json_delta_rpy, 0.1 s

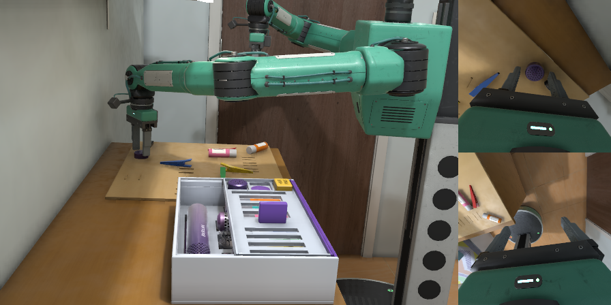R 458 -254 242, 0 0 -100, 0 -100 0, 110. L 752 118 34, 1 1 -100, 66 -75 0, 60. Base. Camera 338 1508 448, 11 -95 -28, -99 -12 5

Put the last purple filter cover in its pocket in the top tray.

{"left": {"position": {"x": -0.4, "y": 0.0, "z": -0.8}}}
